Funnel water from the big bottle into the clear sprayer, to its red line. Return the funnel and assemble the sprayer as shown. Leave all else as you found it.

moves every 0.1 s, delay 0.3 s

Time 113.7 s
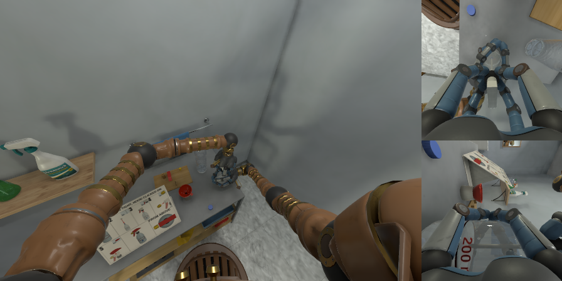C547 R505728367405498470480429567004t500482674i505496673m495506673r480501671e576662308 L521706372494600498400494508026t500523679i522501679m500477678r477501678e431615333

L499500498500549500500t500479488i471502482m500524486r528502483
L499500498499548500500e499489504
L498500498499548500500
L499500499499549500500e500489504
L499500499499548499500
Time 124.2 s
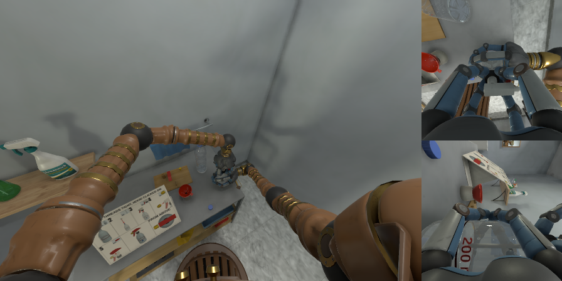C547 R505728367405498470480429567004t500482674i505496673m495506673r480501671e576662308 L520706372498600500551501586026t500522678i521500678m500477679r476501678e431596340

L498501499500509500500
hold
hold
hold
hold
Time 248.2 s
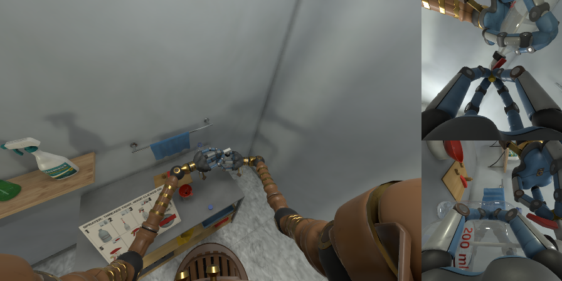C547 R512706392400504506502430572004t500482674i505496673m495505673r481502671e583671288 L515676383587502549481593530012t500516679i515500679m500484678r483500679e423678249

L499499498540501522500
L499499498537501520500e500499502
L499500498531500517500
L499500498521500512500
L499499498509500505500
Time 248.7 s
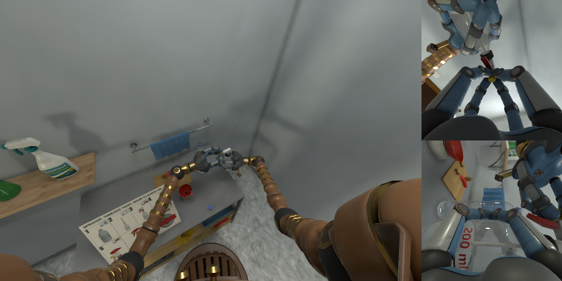C547 R512706392400504506502430572004t500482674i505496673m495505673r481502671e583671288 L516677384587502549453532582013t500516679i515500679m500484678r483500679e424678249

hold
Lm501516491
hold
hold
Lt499487492
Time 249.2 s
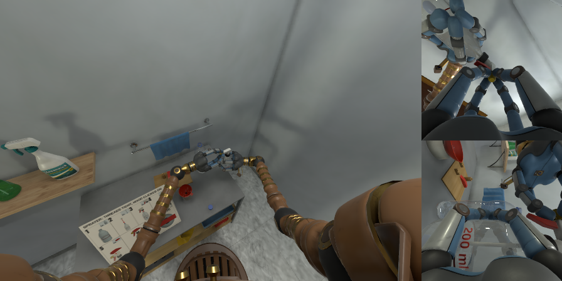C547 R512706392400504506502430572004t500482674i505496673m495505673r481502671e583671288 L516677384587502549451503587013t500516679i515500679m500484678r483500679e425678249

L498499497
hold
hold
hold
R500499499499500500500
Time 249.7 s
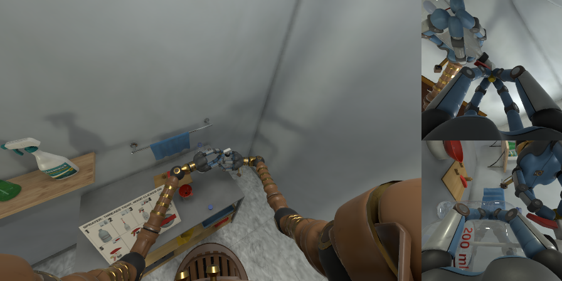C547 R512706392400504506502430572004t500482674i505496673m495505673r481502671e583671288 L515677384587502549451504587012t500516678i515500679m500484678r483500679e425678248

Lt499488493
hold
Lt499493496i490501495m501510495r512500494
L498499497t500499499i498500499m500502499r502500499e494499503
Lt500501500i501500500m500499500r499500500
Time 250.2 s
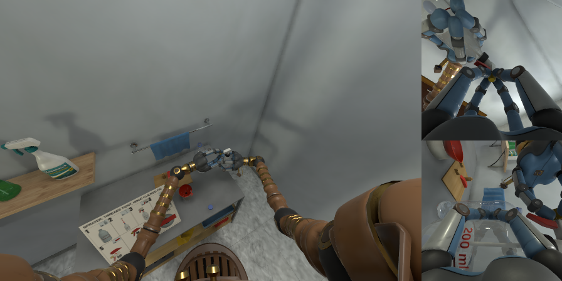C547 R512706392400504507502430572004t500482674i505496673m495505673r481502671e583671288 L515677384587502549451504587013t500516678i515500679m500484678r483500679e425678248

Lt500501500i501500500m500498500r499500500
Lt500501499i502500499m500498499r498500499
Lt500502499i502500499m500498499r498500499
Lt500506499i507500499m500495500r495500499
Lt500505500i506500500r495500500
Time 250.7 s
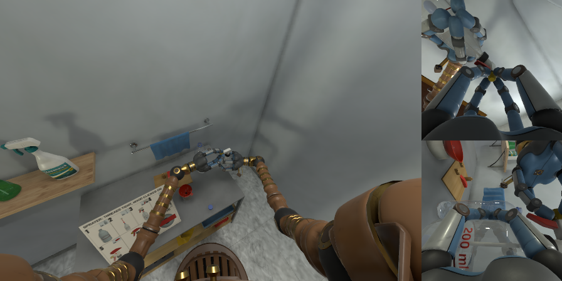C547 R512706392400504507502430572004t500482674i505496673m495505673r481502671e583671288 L515677383587502549451504587017t500518679i518500679m500482679r481500679e424678248

Lt500503501m500496501
hold
L498499497
L496499496m500499500
L495499495496500498500
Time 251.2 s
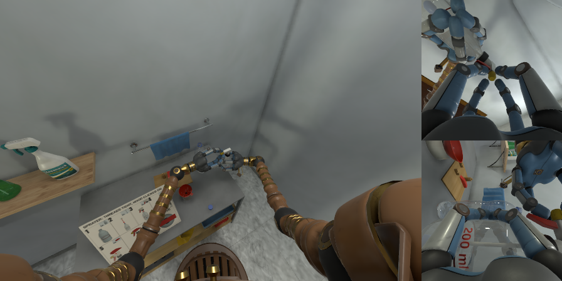C547 R512706392400503506502431572004t500482674i505496673m495505673r481502671e583671288 L515677383587502549451504587028t500524679i524500678m500477679r476500679e424678248

L494499495486500492500
L495498495475500485500
L497498497466500480500e497500501
L499499498461499478500
L498499498459499478500e495499503
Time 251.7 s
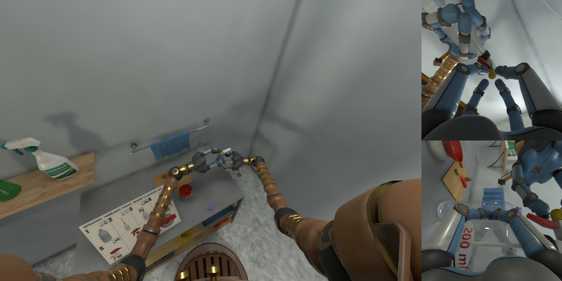C547 R512706392400503506502431572004t500482674i505496673m495505673r481502671e583671288 L513677382587502549452521585029t500524679i524500679m500476679r476500679e426679246

L499498497459500478500
L499499497460500477500e495499503
L499499498460499477500
L498499498459499478500
L499499497459499478500e495499503
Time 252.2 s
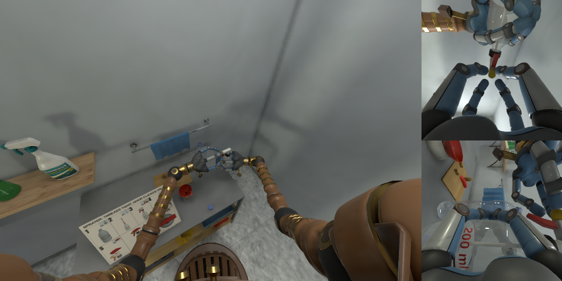C547 R512706392400503506502431572004t500482674i505496673m495505673r481502671e583671288 L513676382587502549476588540029t500524679i524500679m500476679r476500679e426679246

L499499498460499477500
L499499498460499477500
L499500497460500477500e496499503
L499499497460500477500
L499499498460499477500
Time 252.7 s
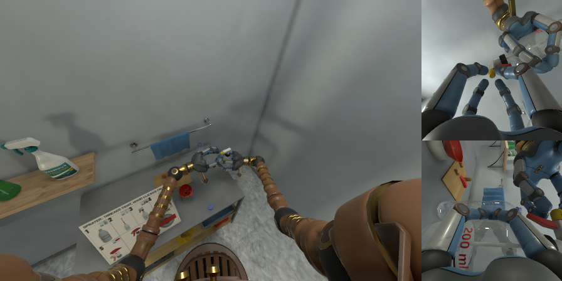C547 R512706392400503506502431572004t500482674i505496673m495505673r481502671e583671288 L513676382587502549519591464029t500524679i524500679m500476679r476500679e426679246

L499499498459499477500e496499502
L499499497459499477500
L499499497460500478500
L499499498460500477500e495499503
L499499498460499477500
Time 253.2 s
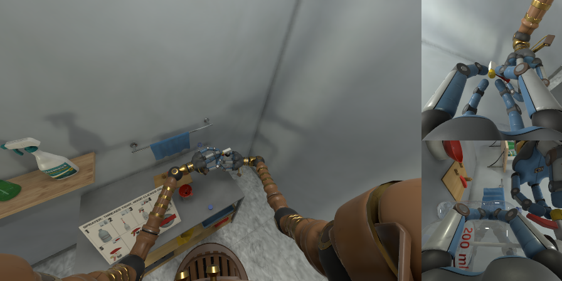C547 R512706392400503506502431572004t500482674i505496673m495505673r481502671e583671288 L513677382587502549547525415029t500524679i524500679m500476679r476500679e425679246

L499499498460499478500e497499502
L500499497463499479500
L499499497468499482500e497499502
L500499498478500488500
L501499500491500495500
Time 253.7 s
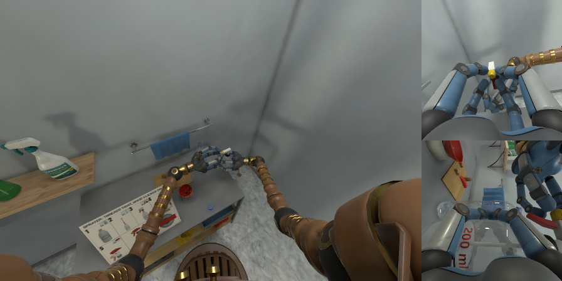C547 R512706392400503506502431572004t500482674i505496673m495505673r481502671e583671288 L513677382587502549540440431029t500524679i524500679m500476679r476500679e425679247

L503499500t500495500i496500500m500505500r505500500
L503499500
L502499500t500495500i495500500m500505500r505500500
L502500500t500495500i495500500m500505500r505500500
L501500499t500495500i495500500m500505500r505500500
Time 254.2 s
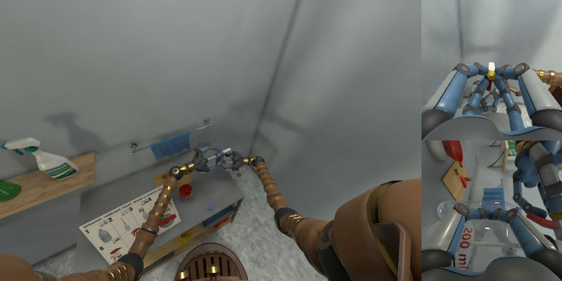C547 R512706392400503506502431572004t500482674i505496673m495505673r481502671e583671288 L514677383587502549530419450024t500522679i523500679m500478679r478500679e424678248

Lt500497500i495500500m500506500r505500500
Lt500498499i498500499m500503499r502500499
Lt500493496i492500495m500509494r508500495
Lt500489493i486500491m500515490r515500491
Lt500486492i482500489m500519488r518500489
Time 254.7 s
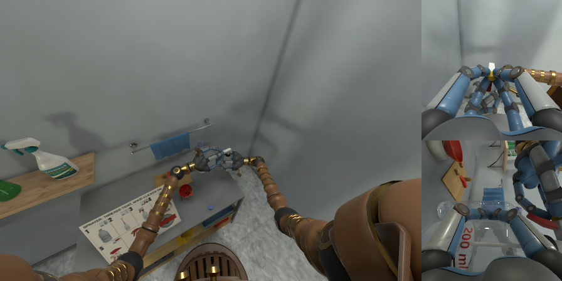C547 R512706392400503506502431572004t500482674i505496673m495505673r481502671e583671288 L515677383587502549530419449015t500517680i518500680m500483680r483500680e423678249

L499499498t500487493i483500490m500518489r517500490
Lt500488493i484500491
hold
hold
L499499498508500504500
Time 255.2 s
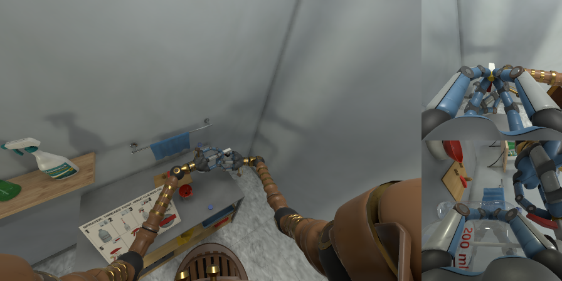C547 R512706392400503506502431572004t500482674i505496673m495505673r481502671e583671288 L515677384587502549530419449013t500516679i516500678m500483679r484500678e423678249

L499499498520500511500
L499499498530501517500e497499503
L499499498537501520500
L499499498540501522500e496499504
L499499498540501523500
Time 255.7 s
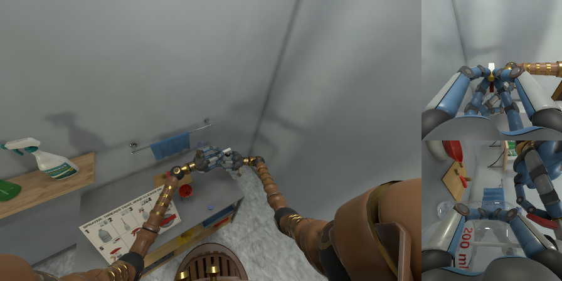C547 R512706392400503506502431572004t500482674i505496673m495505673r481502671e583671288 L515677384587502549538435434013t500516679i516500678m500483679r484500678e424678249

L499499498540501522500
L499499498540501522500e497499503
L499499498540501522500
L499499498540501522500
L499499498540501522500e497499503
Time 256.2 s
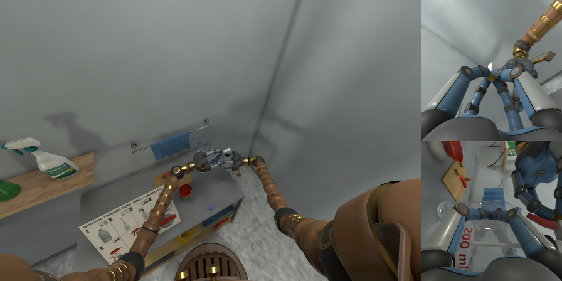C547 R512706392400503506502431572004t500482674i505496673m495505673r481502671e583671288 L515677384587502549548508413013t500516679i516500678m500483679r484500678e424678249

L499499498540501523500
L499499498540501523500e496499503
L499499498540501522500
L499499498540501522500e497500502
L499499498540501522500
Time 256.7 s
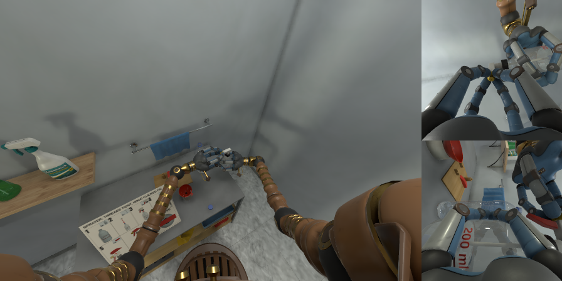C547 R512706392400503506502431572004t500482674i505496673m495505673r481502671e583671288 L515677384587503549522587456013t500516679i516500678m499483679r484500678e424678249

L499499498540501522500
L499499498540501522500e497499502
L499499498537501520500
L499499498531501518500m502518490
L499499498527500515500e498499502
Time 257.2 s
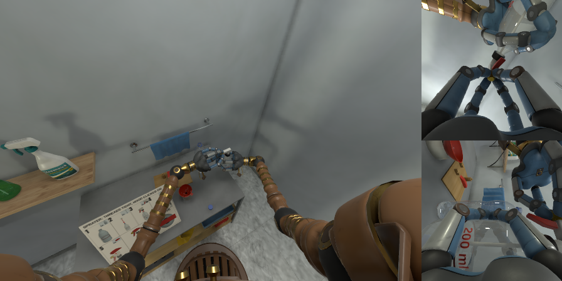C547 R512706392400503506502431572004t500482674i505496673m495505673r481502671e583671288 L515677384587503549480593531013t500516679i516500678m499483679r484500678e425678249

L499499498525500513500
L499499498523500513500i484502491r517497490
L499499498521501512500
L499499498519501510500
L499499498517500509500i485505491m506518489r517495490e496499503
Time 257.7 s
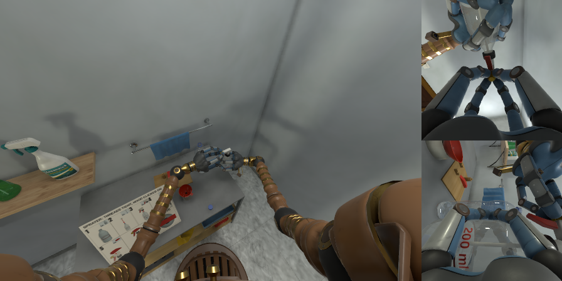C547 R512706392400503506502431572004t500482674i505496673m495505673r481502671e583671288 L515677384587503550457552573012t500515678i516499678m498483679r484501678e425678249

L499499498512500507500i485507491m508518489
hold
Li485509492m509518490r516492491
hold
Li485510492m511518490r516490491
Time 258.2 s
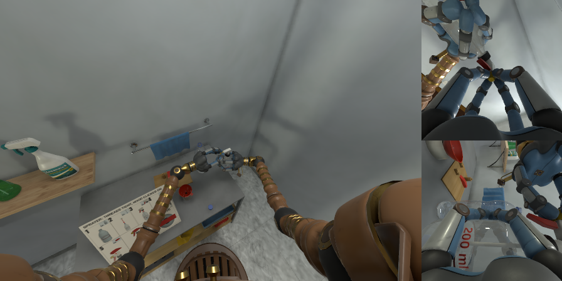C547 R512706392400503506502431572004t500482674i505496673m495505673r481502671e583671288 L515677384587503549451522584012t500515678i516496678m496484678r484503678e424678249

hold
Lt499489494i485511491
Li484512490m512518489r516489490
hold
hold
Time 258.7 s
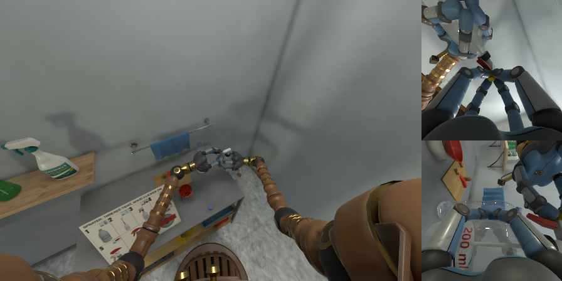C547 R512706392400503506502431572004t500482674i505496673m495505673r481502671e583671288 L515677384587503549451522585012t500515678i516497678m496483679r484503678e424678249

Lt499488493i484512490m512518489r516488490
Lt499489494m513518489
hold
Lt499489494r516488491
Lt499489494
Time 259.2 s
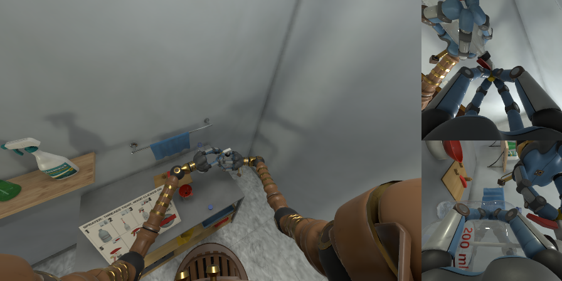C547 R512706392400503506502431572004t500482674i505496673m495505673r481502671e583671288 L515677384587503549451522584012t500515678i516498678m497483679r484503678e424678249

Lt499489494
Lt499489494
Lt499489494
Lt499489494
Lt499489494
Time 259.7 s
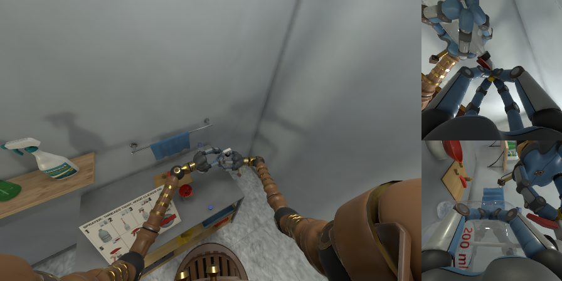C547 R512706392400503506502431572004t500482674i505496673m495505673r481502671e583671288 L515677384587503549451522584012t500515678i516499678m497483679r485502678e424678249

Lt499489494
Lt499489494
Lt499489494
Lt499489494r516488490
Lt499489494
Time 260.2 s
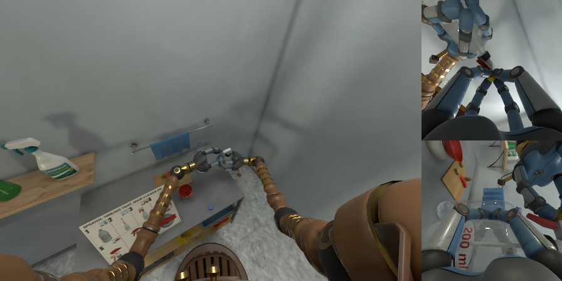C547 R512706392400503506503431572004t500482674i505496673m495505673r481502671e583671288 L515677384587503549451522584012t500515678i516499678m497483679r485502678e424678249

Lt498489494
Lt498489494
Lt498489494
Lt498489494
Lt498489494
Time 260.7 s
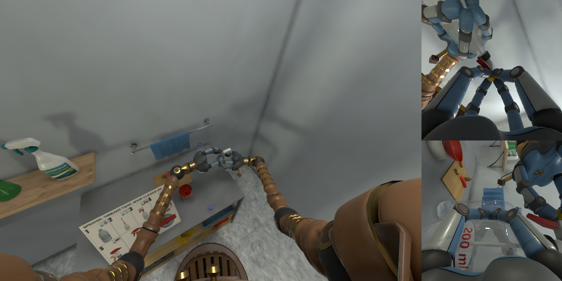C547 R512706392400503506503430572004t500482674i505496673m495505673r481502671e583671288 L515677384587503549451522584012t500515678i516499678m497483679r485502678e424678249

Lt498489494
Lt498489494
Lt498489494
Lt498489494
Lt498489494
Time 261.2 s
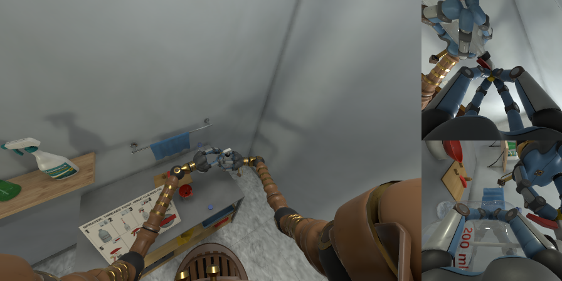C547 R512706392400503506503430572004t500482674i505496673m495505673r481502671e583671288 L515677384587503549451522584012t500515678i516499678m497483679r485502678e424678249

Lt498489494
Lt498489494
Lt498489494
Lt498489494
Lt498489494
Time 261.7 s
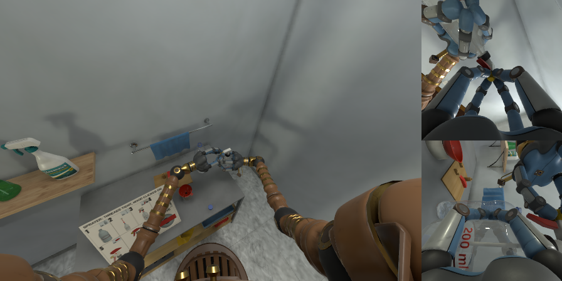C547 R512706392400503506503430572004t500482674i505496673m495505673r481502671e583671288 L515677384587503549451522584012t500515678i516499678m497483679r485502678e424678249

Lt498489494
Lt498489494
Lt498489494
Lt498489494
Lt498489494
